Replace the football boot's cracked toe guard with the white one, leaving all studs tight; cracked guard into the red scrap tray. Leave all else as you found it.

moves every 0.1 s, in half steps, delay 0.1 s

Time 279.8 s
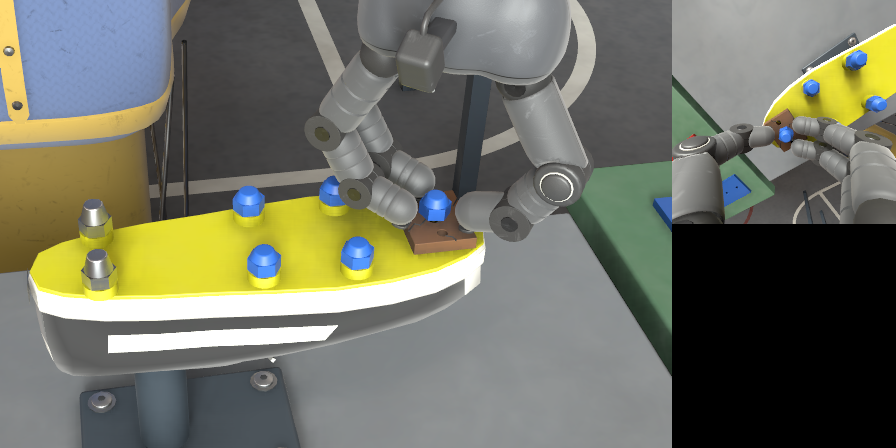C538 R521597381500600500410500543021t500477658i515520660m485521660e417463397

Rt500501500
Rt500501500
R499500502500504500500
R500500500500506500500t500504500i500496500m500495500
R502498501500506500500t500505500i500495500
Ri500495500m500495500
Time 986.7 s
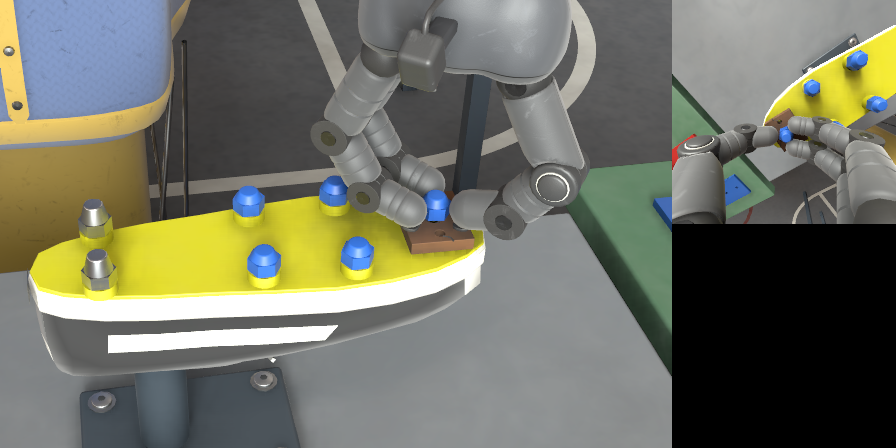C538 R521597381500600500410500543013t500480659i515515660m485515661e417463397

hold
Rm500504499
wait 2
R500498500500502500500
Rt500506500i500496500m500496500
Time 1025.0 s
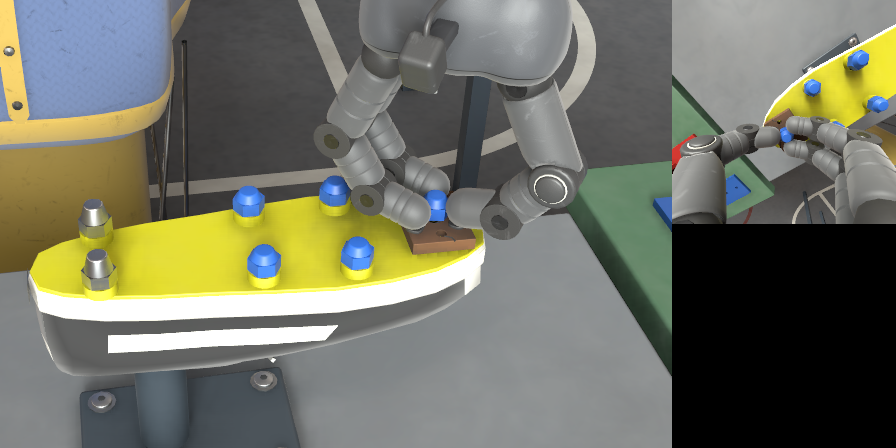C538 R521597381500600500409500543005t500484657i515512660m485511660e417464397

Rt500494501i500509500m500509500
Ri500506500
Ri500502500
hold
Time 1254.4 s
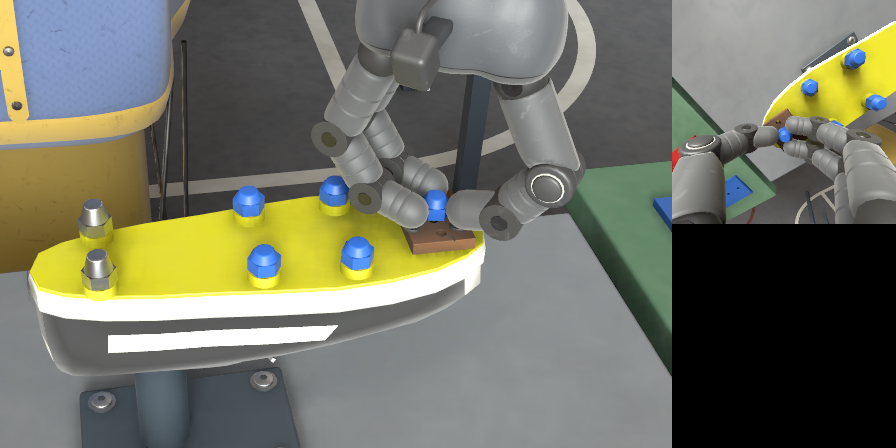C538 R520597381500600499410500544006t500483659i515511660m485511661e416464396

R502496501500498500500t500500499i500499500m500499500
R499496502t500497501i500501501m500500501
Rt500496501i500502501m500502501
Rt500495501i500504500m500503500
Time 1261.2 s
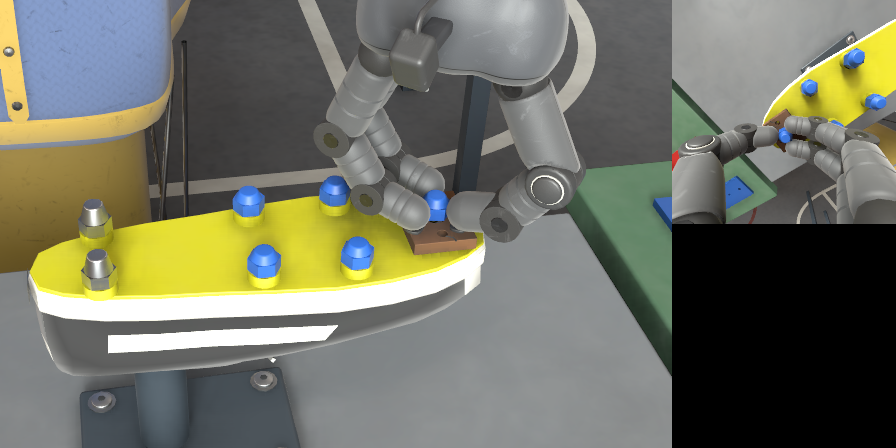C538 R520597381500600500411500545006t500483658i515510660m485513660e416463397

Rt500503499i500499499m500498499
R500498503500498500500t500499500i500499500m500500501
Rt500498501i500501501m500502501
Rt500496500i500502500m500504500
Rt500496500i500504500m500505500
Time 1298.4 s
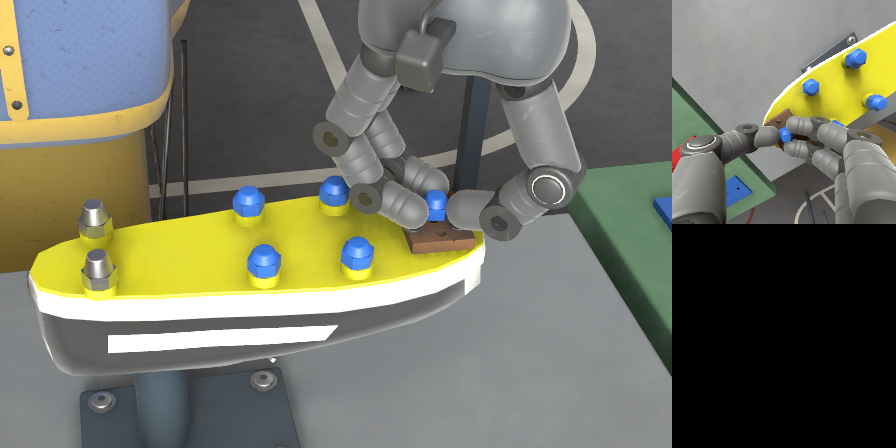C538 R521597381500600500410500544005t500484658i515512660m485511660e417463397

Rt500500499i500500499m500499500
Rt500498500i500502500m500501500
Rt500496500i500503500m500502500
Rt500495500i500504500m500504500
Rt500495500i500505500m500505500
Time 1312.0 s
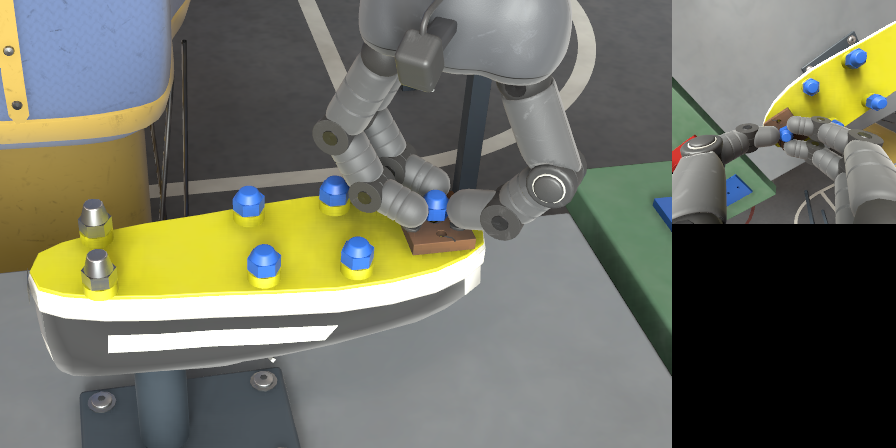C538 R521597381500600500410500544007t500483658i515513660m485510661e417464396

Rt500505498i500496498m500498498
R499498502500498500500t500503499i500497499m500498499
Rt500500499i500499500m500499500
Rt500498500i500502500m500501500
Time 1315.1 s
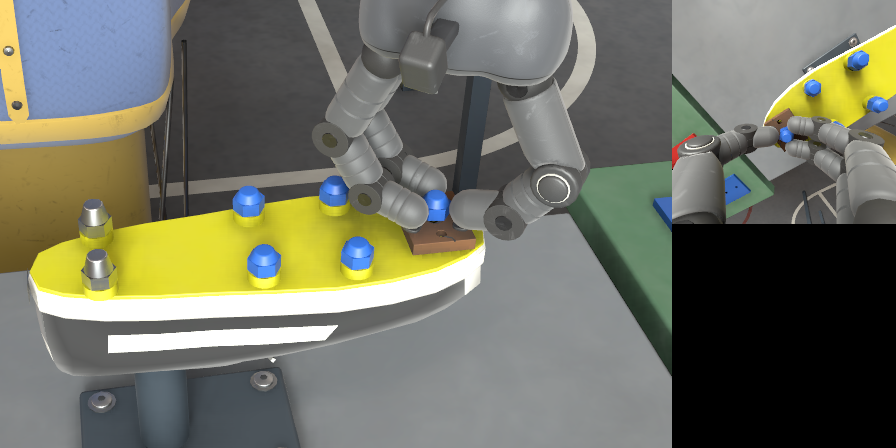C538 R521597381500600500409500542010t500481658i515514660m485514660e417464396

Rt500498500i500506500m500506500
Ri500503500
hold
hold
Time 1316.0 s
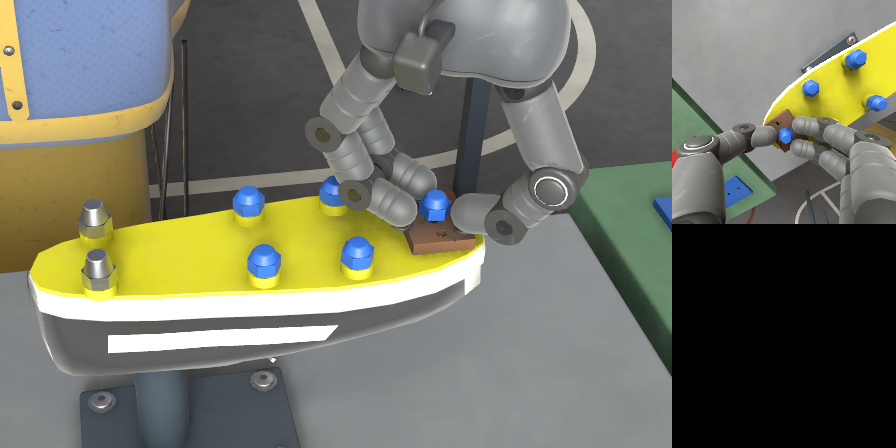C538 R520597380500600500411500545012t500482659i515517660m485517661e416464396

Rt500503500i500495500m500494500
Rt500498500i500495500m500494500
Ri500495500m500494499
Rt500498499i500495500m500494499
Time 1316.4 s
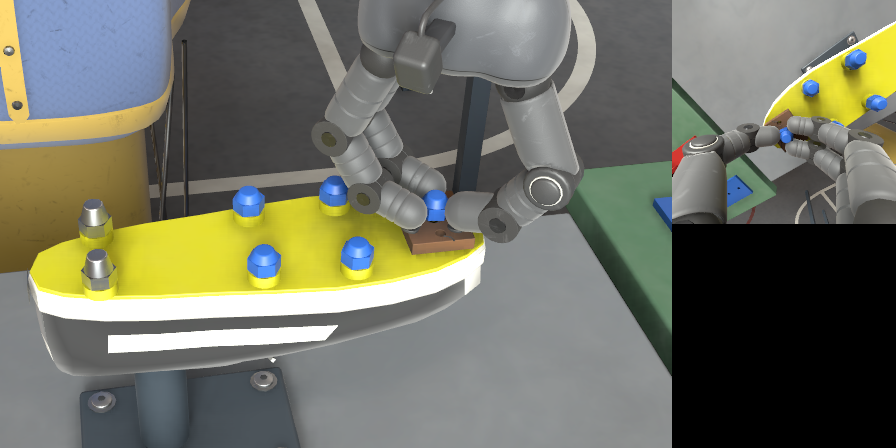C538 R520597381500600500411500545006t500484659i515512660m485513661e416464396

R502498501t500503498i500499499m500498498
R502498501500498500500t500505498i500499498m500497498
R502498501500496500500t500506498i500498498m500496497
R502498501t500504499m500497498
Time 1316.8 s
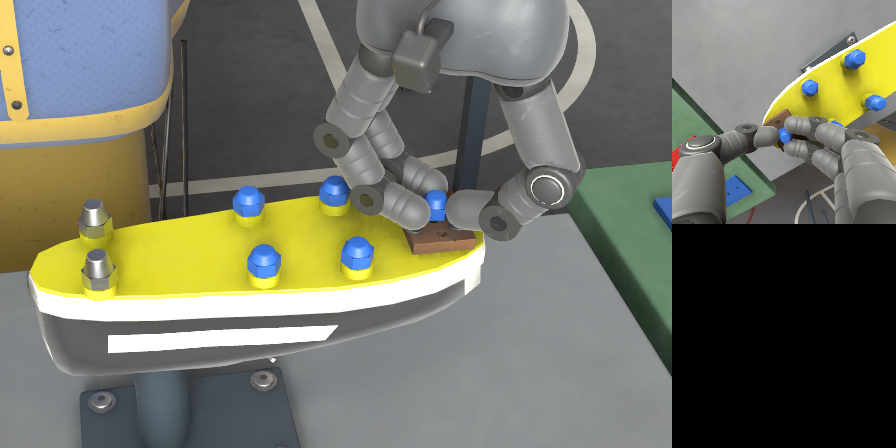C538 R520597381500600500410500544005t500483658i515510660m485511661e416464396

R502498501498498499500t500500499i500499500m500499500
Rt500498500i500501500m500501500
Rt500496500i500502500m500502500
Rt500495500i500504500m500503500
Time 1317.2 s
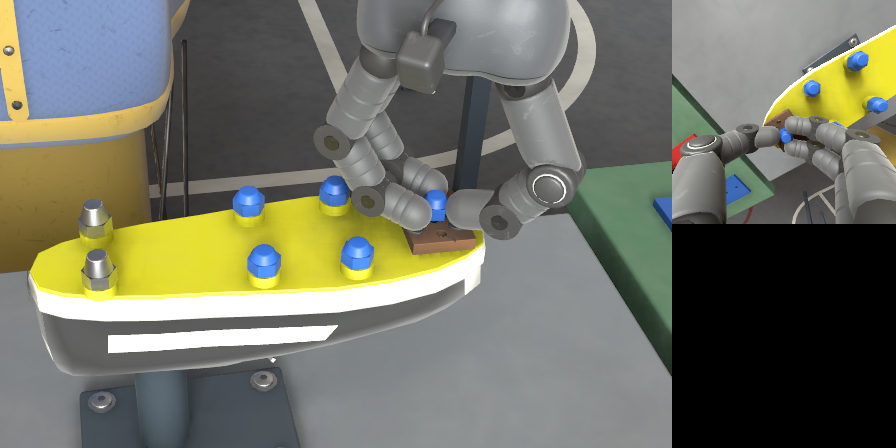C538 R520597381500600500410501543005t500484658i515510660m485512661e416464396

Rt500495500i500505500m500504500
R499498502t500496500i500510500m500510499
Rt500499500m500510499
Ri500505500
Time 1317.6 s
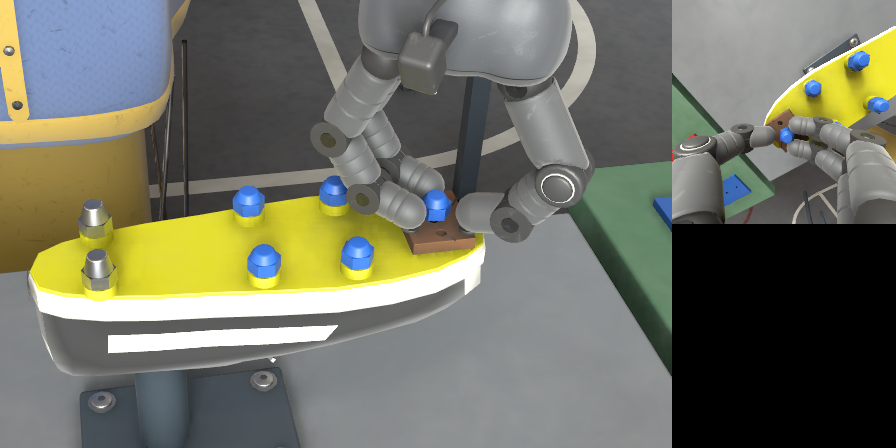C538 R521597380500600500410501543018t500478658i515518660m485519660e416464396

Ri500501500m500501500
Rm500498500
hold
R500498503500502500500
R499498504500504500500t500504500i500496500m500496500
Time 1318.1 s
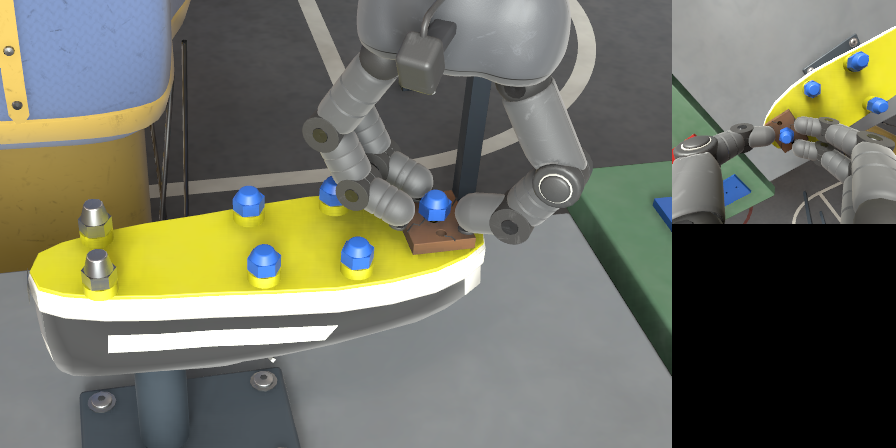C538 R521597380500600500410501543021t500478658i515521660m485521660e416464396

R499498504500504500500i500495500m500495500
Rt500504500i500495500
Rt500503500i500495500m500495500
Rt500503500i500495500m500495500
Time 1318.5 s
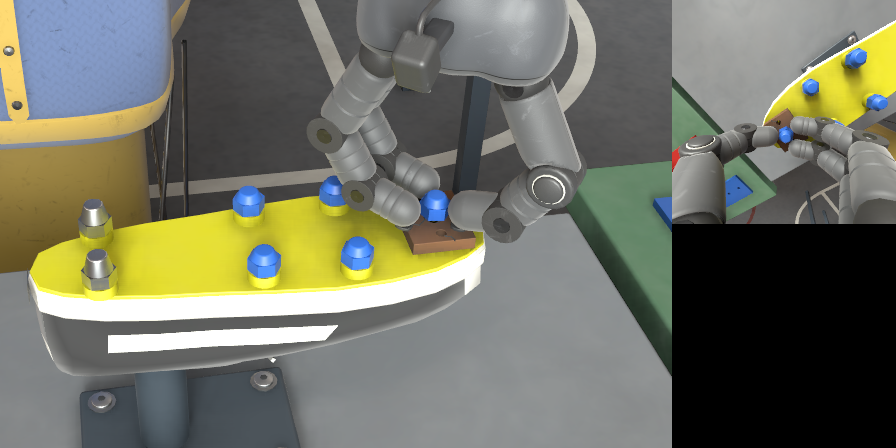C538 R520597381500600500411500545012t500482658i515516660m485516660e416464396

Rt500503500i500495500m500495500
R499498502t500498500i500495500m500495500
Ri500499500m500495500
Ri500501500m500495500
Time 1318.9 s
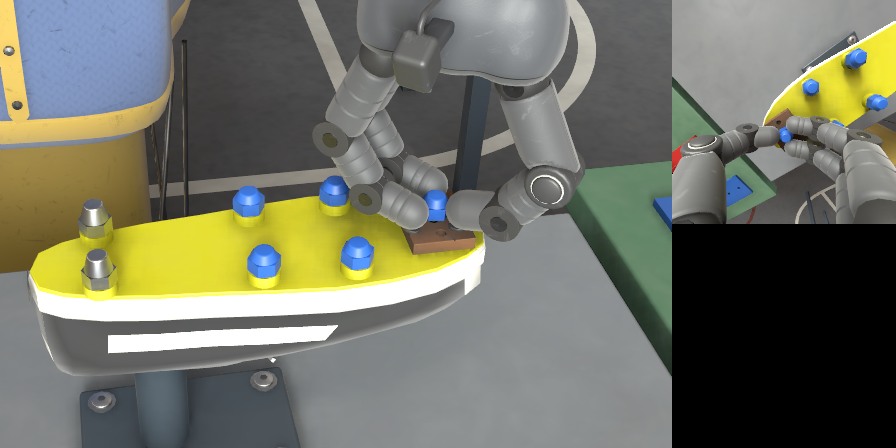C538 R520597381500600500411500545007t500482659i515511661m485511660e416464396

Rt500502499i500499499m500500499
R502498501500498500500t500505498i500497498m500499498
Rt500507498i500495498m500497498
R500498500500498500500t500504499i500497499m500497499
R499496502500498500500t500501500i500499500m500499500
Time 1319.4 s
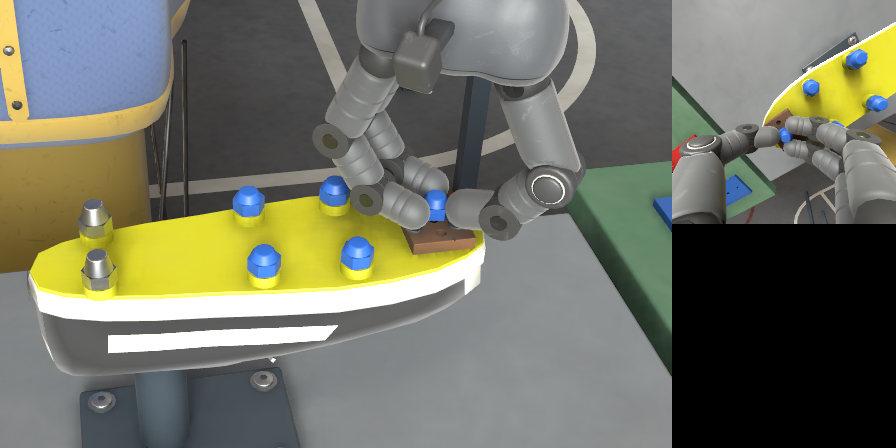C538 R520597381500600500410500544004t500484658i515511660m485511660e416464396

Rt500499500i500501500m500500499
Rt500497500i500502500m500502500
Rt500496500i500504500m500503500
Rt500495500i500505500m500504500
Rt500495500i500508500m500509500
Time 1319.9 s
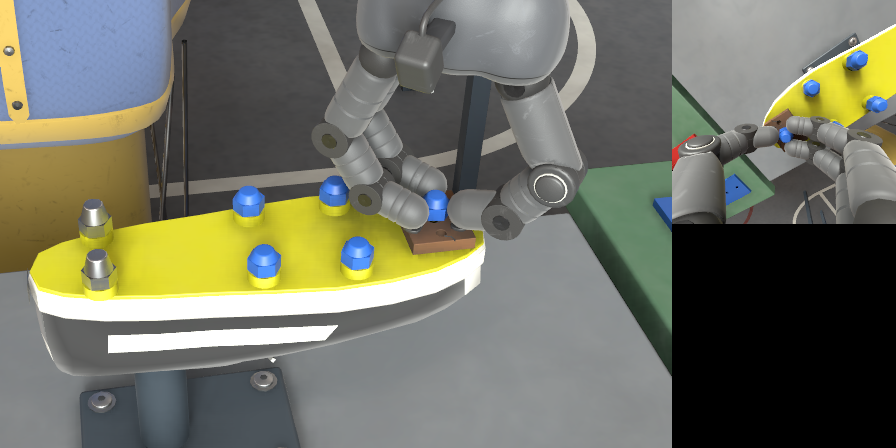C538 R520597381500600500410500543008t500482658i515512660m485512660e416464396

Rt500498500m500509500
Rm500505500
hold
hold
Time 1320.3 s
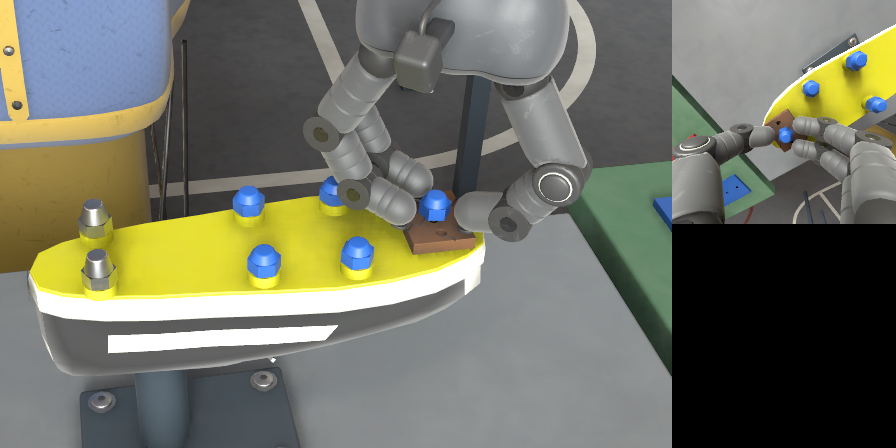C538 R520597381500600500410500543020t500478658i515520660m485521660e416464396

hold
R500498503
R502500501500504500500t500506500i500496500m500496500
Ri500495500m500495500
R500498503t500506500i500495500m500495500
Ri500495500m500495500
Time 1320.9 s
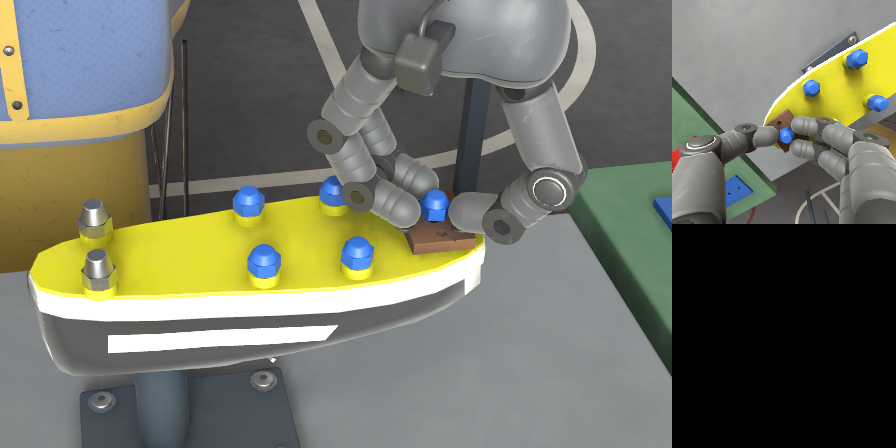C538 R521597380500600500411500545012t500483658i515517660m485517660e416464395

Rt500503500i500495500m500495500
Rt500497500i500495500m500495500
Ri500495500m500495500
Ri500500499m500494500
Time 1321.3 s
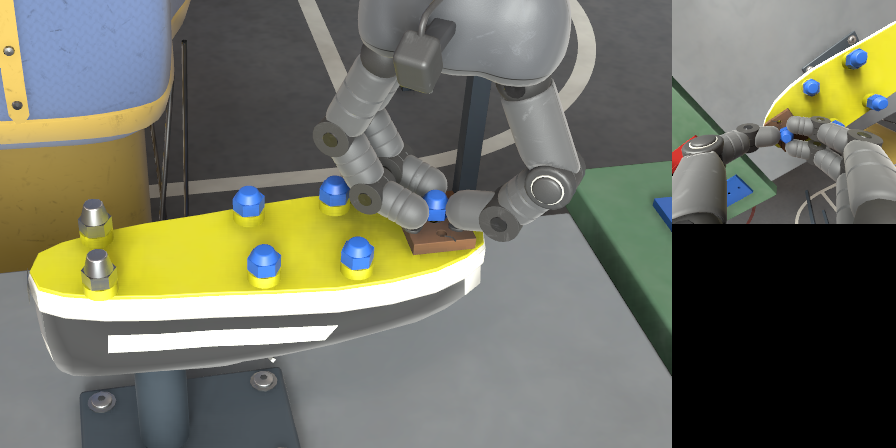C538 R521597381500600500411500545007t500483659i515512661m485512661e416464395

Rt500501499i500499499m500499499
R502498501500498500500t500504499i500498499m500499499
R502498501499496502500t500505498i500496498m500498497e507498508
Rm500497498e507498508
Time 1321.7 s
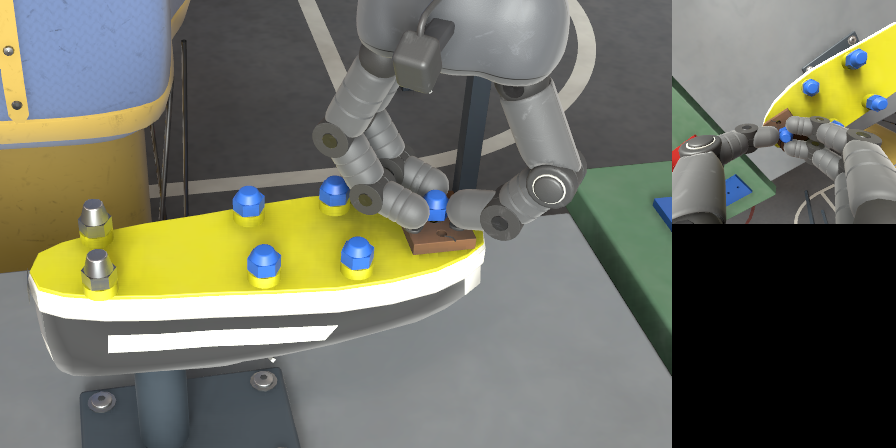C538 R521597381500600500410500544005t500484658i515511660m485511661e416464395

R500498503500498500500t500501499i500500499m500500499
Rt500497500i500506500m500506500
Rt500494501i500509500m500509500
Rt500494501i500509500m500509500
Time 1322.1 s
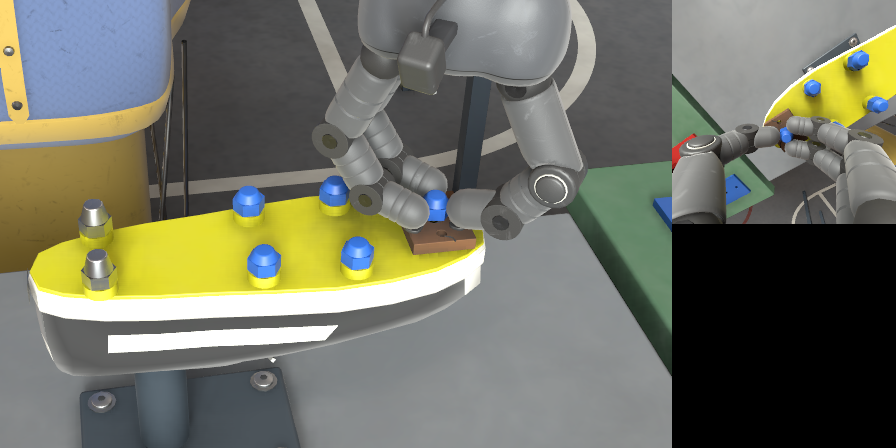C538 R521597381500600500409500542011t500482658i515515660m485515660e417464396

hold
hold
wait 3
R500498500500502500500
R500498500500504500500t500506500i500496500m500496500
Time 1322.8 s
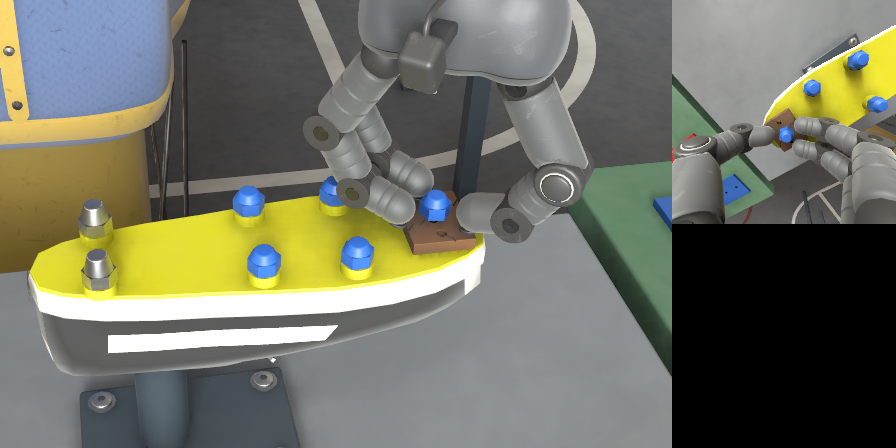C538 R521597381500600500410500543021t500478659i515521660m485521660e417464396

R499498502500504500500i500495500m500495500
Rt500506500m500495500
Rt500504500i500495500m500495500
Ri500495500m500495500
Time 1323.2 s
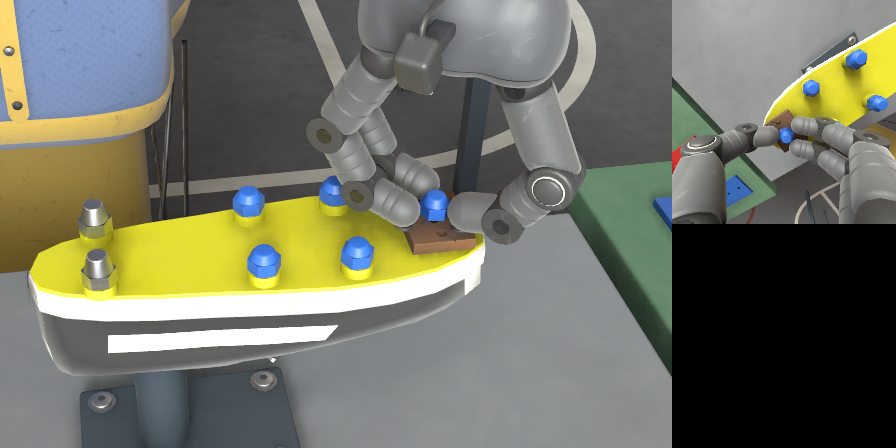C538 R521597380500600500410500545010t500484659i515517660m485516660e416464396

Rt500498499i500495500m500495500
Rt500497499i500495500m500495500
Ri500495500m500495500
Ri500501500m500494499
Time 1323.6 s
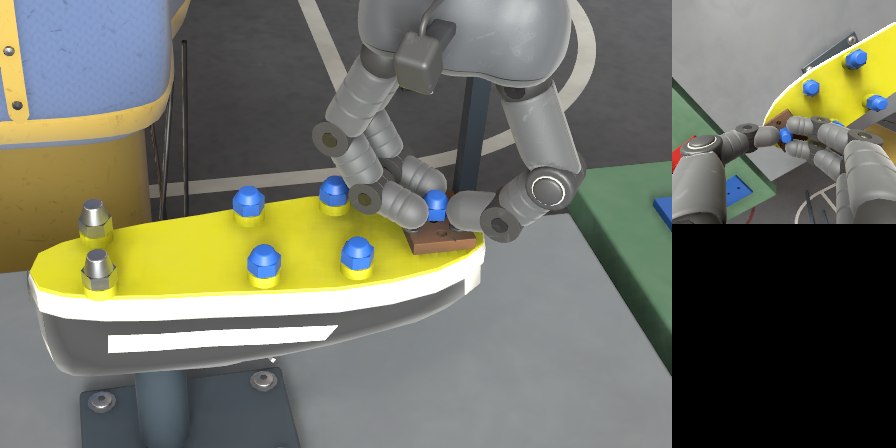C538 R520597381500600500410500544007t500483658i515512660m485512660e416464396

R502498501500498500500t500502499i500500499m500499498
Rt500504499i500498499m500498498
R502498501500498500500t500505499i500497499m500498498
R500498500500498500500t500502499i500500499m500500499
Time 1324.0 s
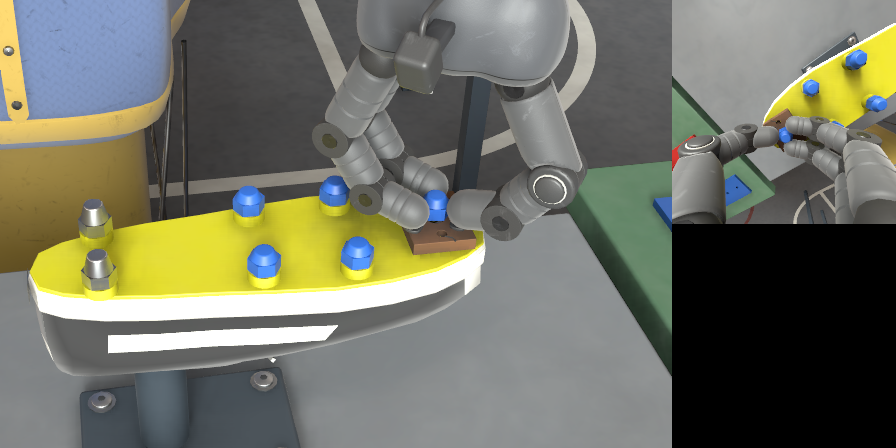C538 R520597381500600500410500544005t500484658i515511660m485511660e416464396

Rt500497501i500506500m500505500
Rt500494501i500509500m500509500
Rt500494501i500509501m500509500
Rm500507500
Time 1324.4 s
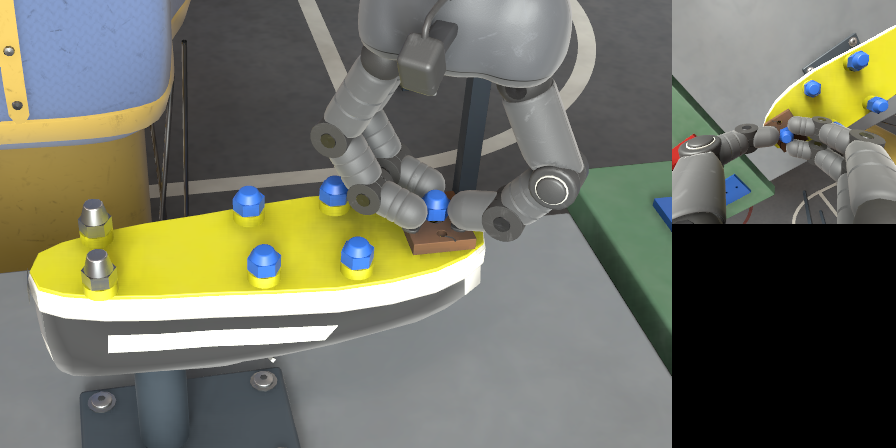C538 R521597380500600500410500543011t500482658i515515660m485515660e417464396

Rm500502500
Ri500501500
hold
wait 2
R500496503498502499500
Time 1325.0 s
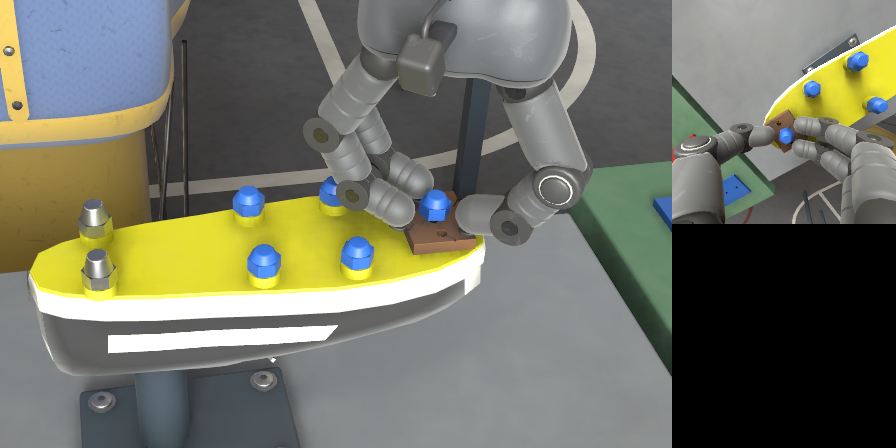C538 R521597380500600500410500543021t500478659i515521660m485521660e416464396

R501496506498504499500t500505500i500495500m500496500
Rm500495500
R500498503t500505500i500495500m500495500
Rt500504500i500495500m500495500
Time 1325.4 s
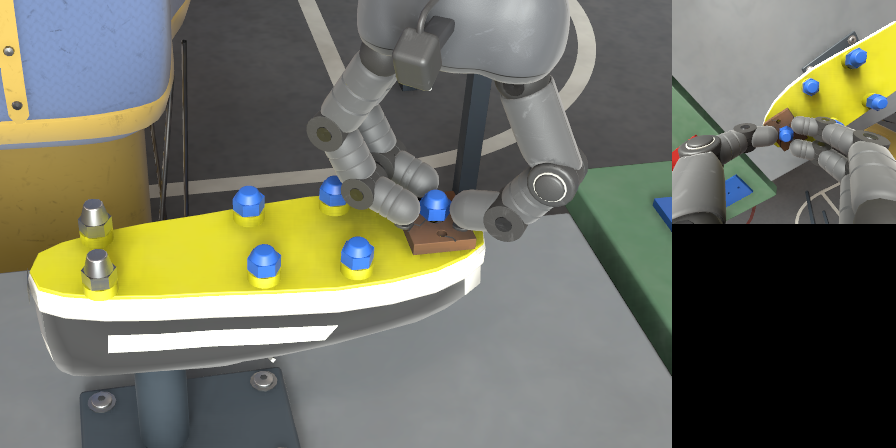C538 R521597381501600500410501544013t500482659i515517660m485517660e416464396

Rt500503500i500495500m500495500
Rt500503500i500495500m500495500
Rt500498500i500498500m500495500
Ri500500499m500495500
Rt500501499i500498499m500499499
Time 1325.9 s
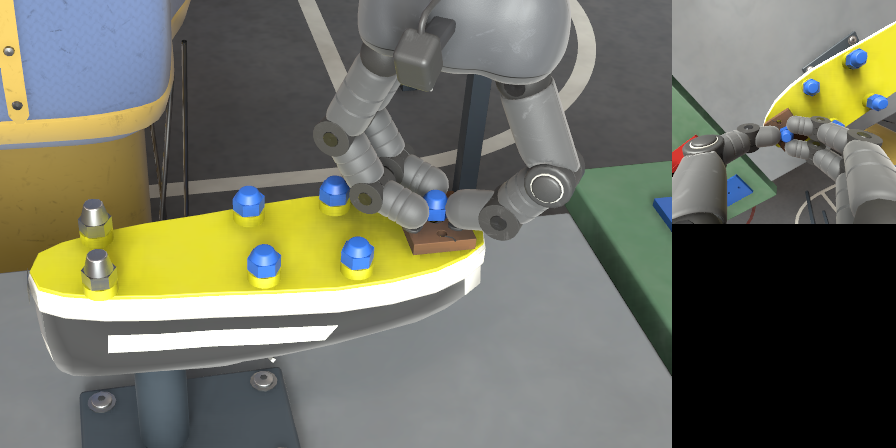C538 R521597381501600500410501544006t500484659i515512661m485511661e416464396

R502498501500498500500t500504498i500497498m500499498
Rt500505498i500496498m500498498
R500498503499498502500t500503499i500497499m500498499
R499498502499498502500t500499500i500499500m500499500
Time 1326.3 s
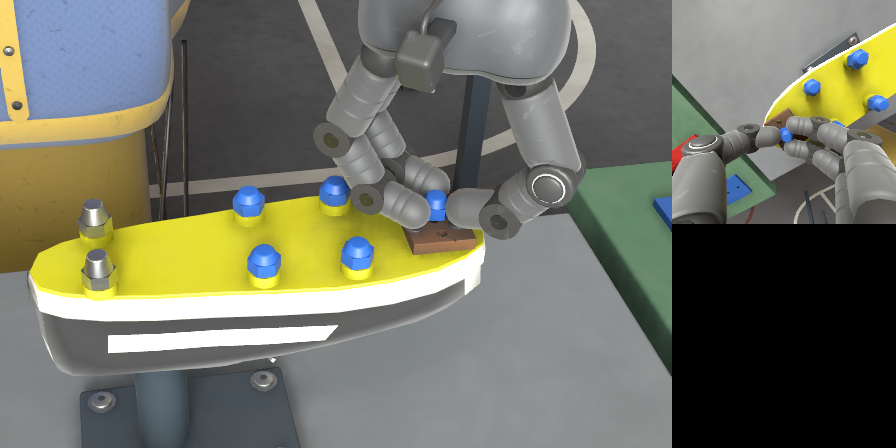C538 R521597381501600500410501544004t500485658i515512660m485511660e416464396

R500498503500498500500t500498500i500501500m500501500
Rt500496500i500503500m500502500
Rt500496500i500504500m500504500
Rt500495500i500505500m500505500
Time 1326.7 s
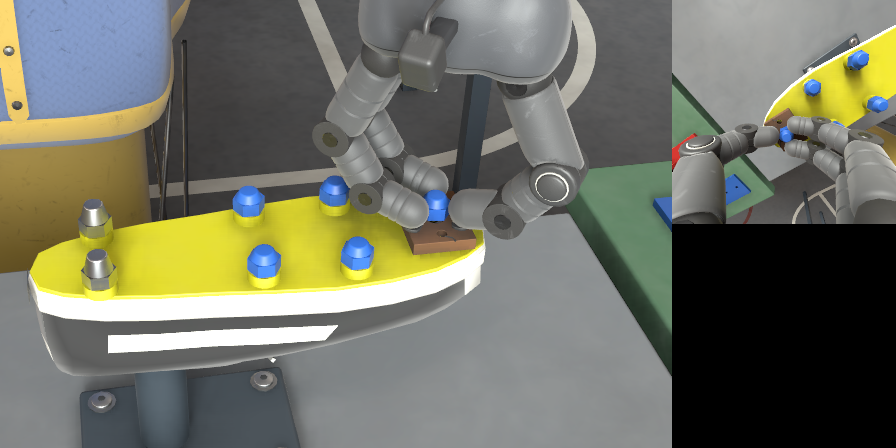C538 R521597381500600500409500542010t500481659i515514660m485513660e417463396

Rt500496500i500508500m500509500
Rt500498500i500505500m500507500
Rm500504500
R499498502
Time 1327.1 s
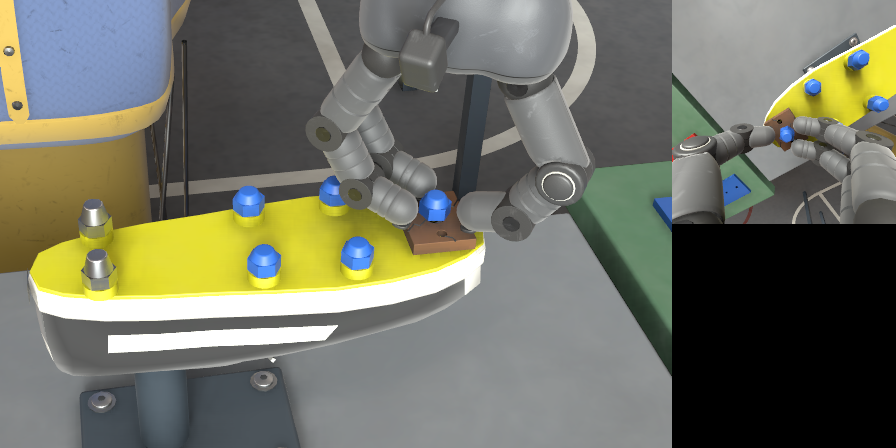C538 R521597381500600500409500542020t500478658i515520660m485521660e417463396

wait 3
R499498502500502500500
R497498500500506500500t500505500i500495500m500495500
Rt500506500
Ri500495500m500495500
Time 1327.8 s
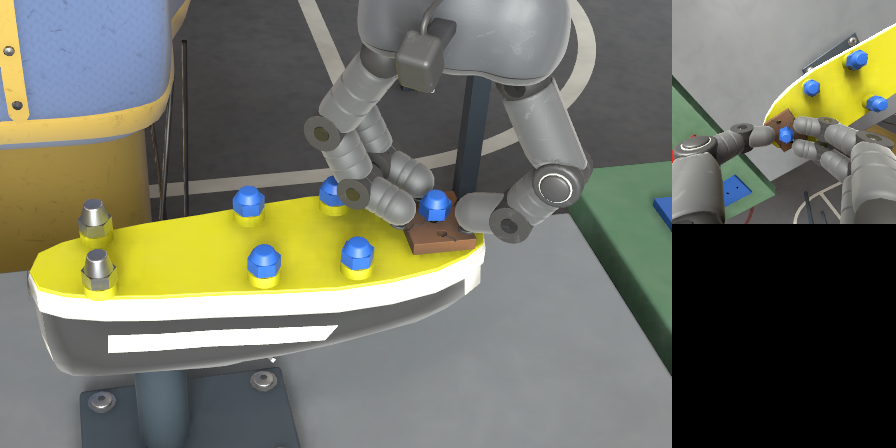C538 R520597381500600500410500544019t500479659i515520660m485520660e416464396

Rt500504500i500494500m500495500
Rt500498500i500495500m500495500
Ri500494500m500495500
Ri500494500m500494500
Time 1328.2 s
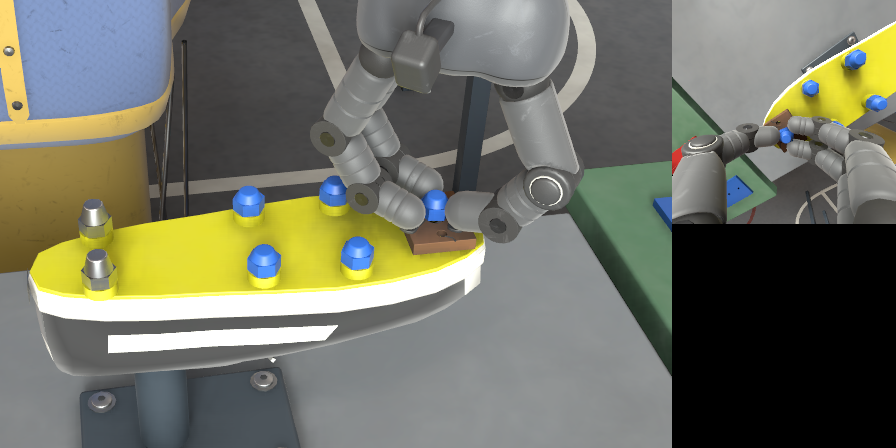C538 R520597380500600500411500545008t500483659i515513661m485514661e416464396

Rm500494499
Rt500502500i500499499m500499499
R502498501500498500500t500504499i500499498m500498498
R502498501500496500500t500505497i500498497m500497497
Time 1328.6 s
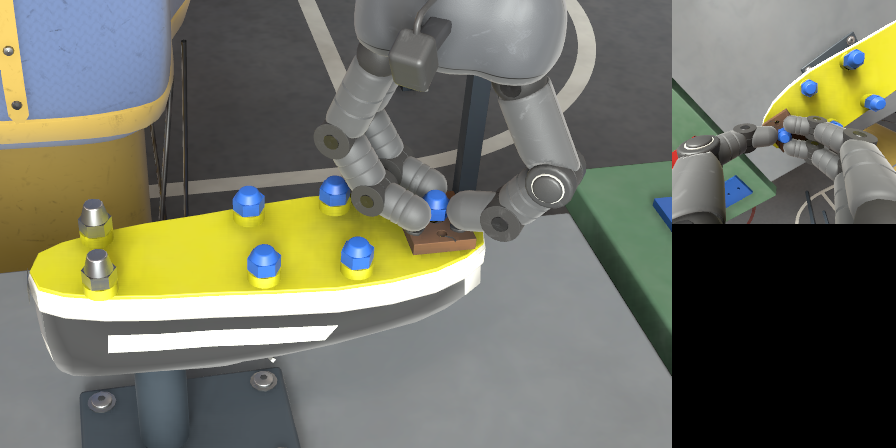C538 R520597381500600500411500545006t500482659i515509661m485511661e416464396

R502498501500496500500t500503498i500498498m500497498
Rt500500499i500499500m500499500
Rt500497501i500501501m500501501
Rt500496501i500502501m500502501
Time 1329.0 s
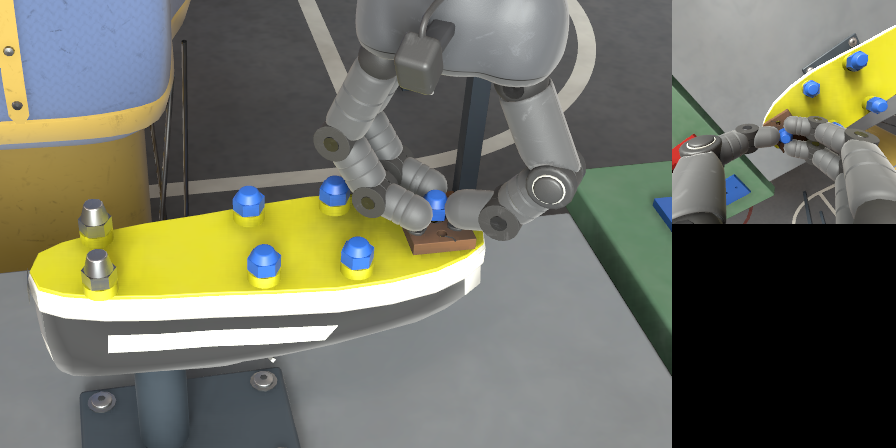C538 R520597381500600500410500543005t500483658i515509660m485511661e416464396

Rt500495501i500504500m500504500
Rt500495500i500505500m500505500
Rt500496500i500512499m500509499
Rt500499500i500509500m500509499
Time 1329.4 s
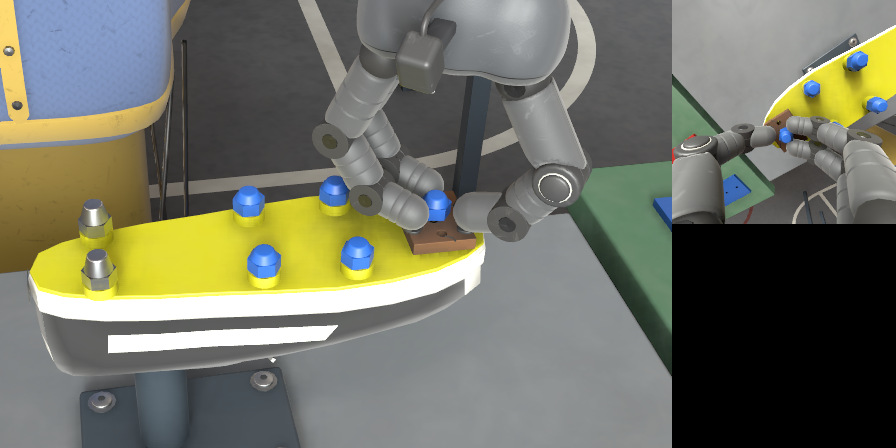C538 R521597380500600500410500543015t500477659i515514660m485516661e416464396

Rt500501500i500506500m500505499
Ri500501500m500501500
Rm500499500
hold
R500498503500502500500m500499500
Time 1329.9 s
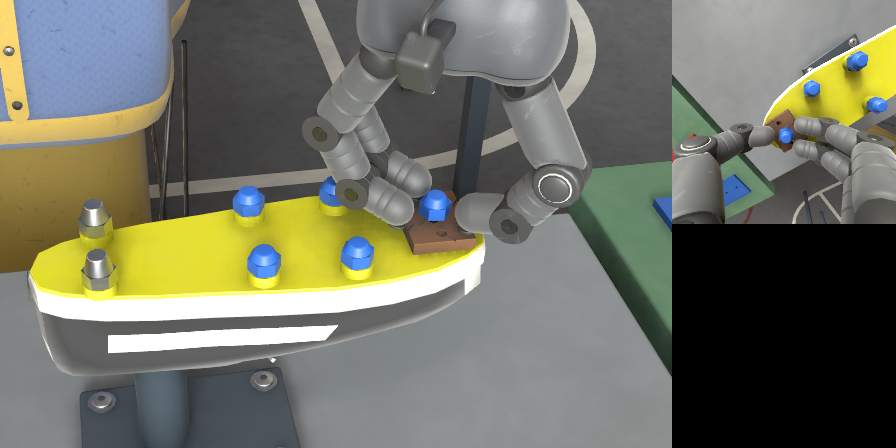C538 R520597381500600500410500543021t500478658i515521660m485521660e416464396

R500498503500504500500t500504500i500496500m500496500
Rt500505500i500495500m500495500
R500498503500502500500i500495500m500495500
Rt500503500i500495500m500495500
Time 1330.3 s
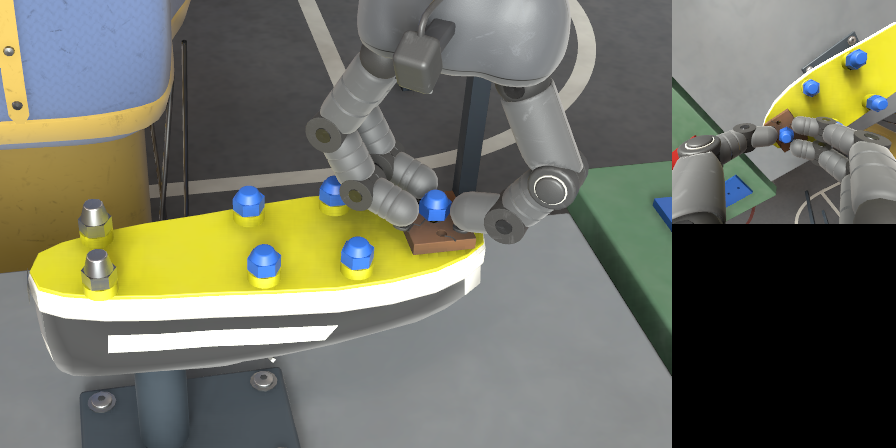C538 R521597381500600500410500545014t500482658i515517660m485518660e416464396

Rt500503500i500495500m500495500
Rt500503500i500495500m500495500
Rt500501500i500495500m500495500
Rt500498500i500499500m500495500
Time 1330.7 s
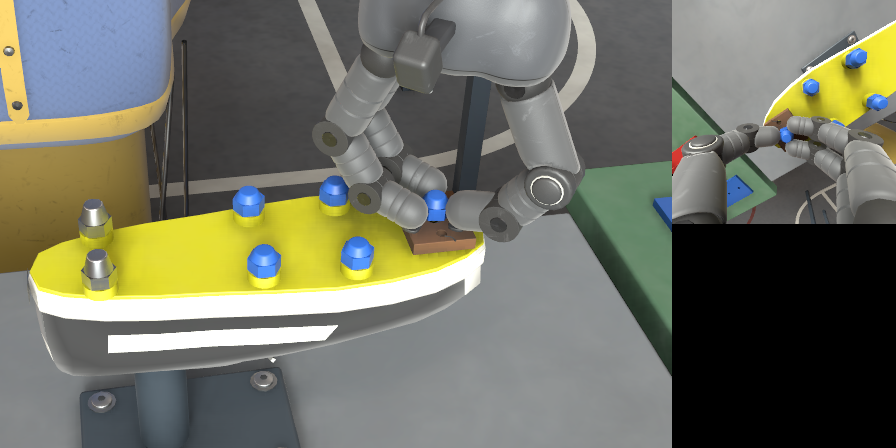C538 R521597381500600500411500545005t500484659i515512661m485512660e416464396

R499498502500498500500m500494500
Rt500502499i500498499m500499499
R502498501500498500500t500505498i500497498m500498498
R502498501500496500500t500504498
Rt500500499i500499500m500499500
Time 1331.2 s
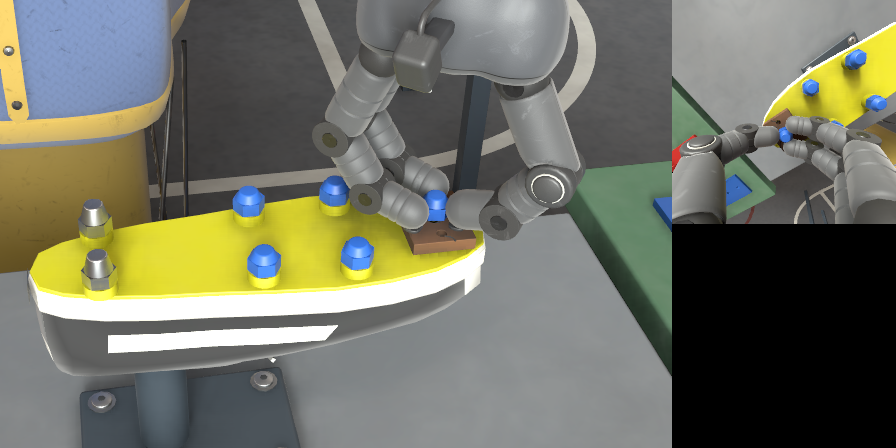C538 R521597381500600500410500543004t500484658i515511660m485511661e416464396

Rt500497501i500502501m500500501
Rt500496501i500503501m500502501
Rt500495500i500504500m500503500
Rt500495500i500505500m500504500
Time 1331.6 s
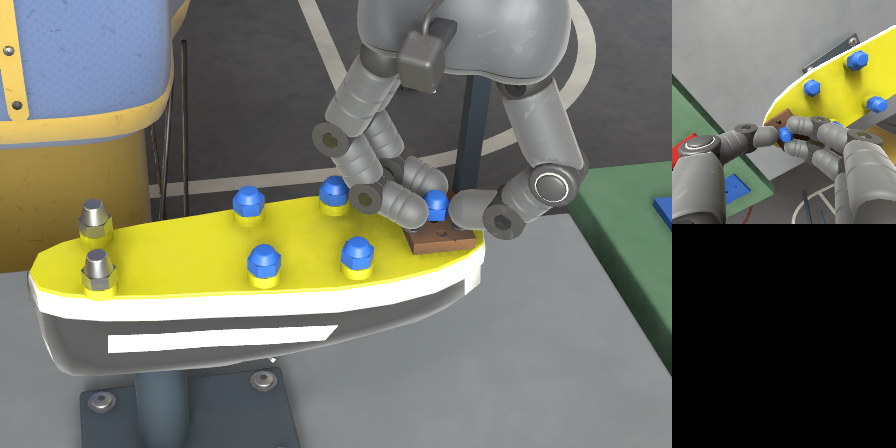C538 R521597381500600500409500542009t500481659i515513661m485512661e416464396

Rt500496500i500508499m500511499
Rt500499500m500511499
Ri500504500m500506499
Ri500501500m500501500
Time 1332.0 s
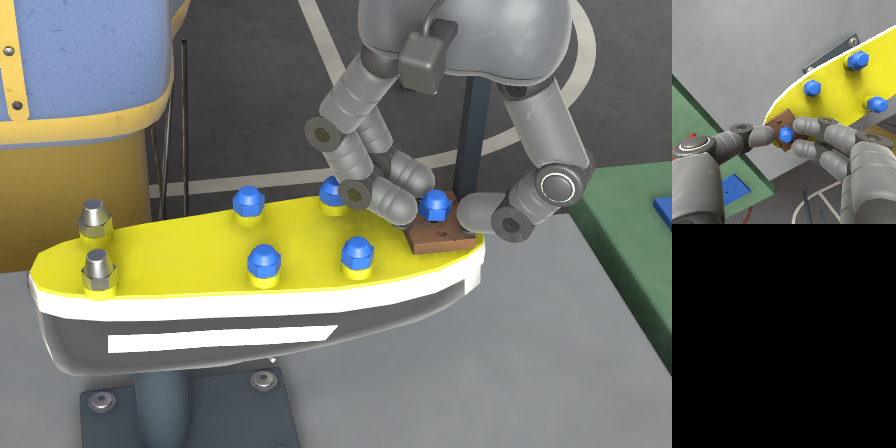C538 R521597381500600500409500543021t500477659i515520660m485522660e416464396

Rm500498500
hold
R499498502500502500500
R499498502500504500500t500504500i500496500m500496500
R500498503500504500500t500505500i500495500m500495500
R500498503i500495500m500495500
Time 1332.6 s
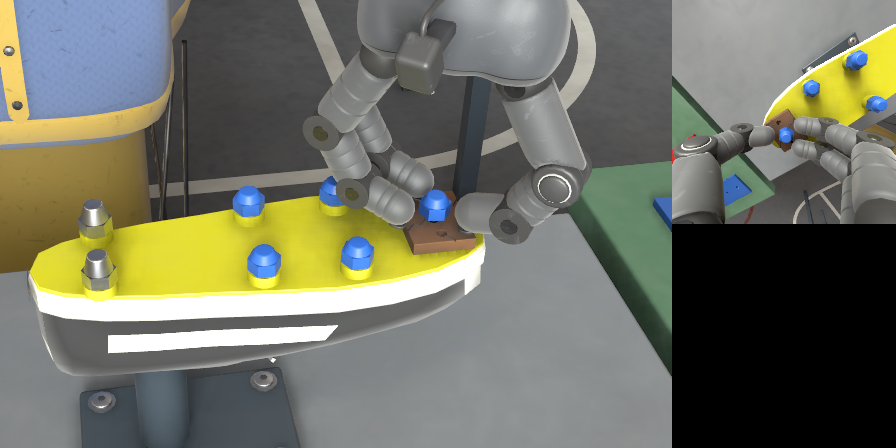C538 R520597381500600500410500544019t500479659i515520660m485520660e416464396

Rt500504500i500495500m500495500
Rt500503500i500495500m500495500
Rt500503500i500495500m500495500
Rt500498500i500495500m500495500
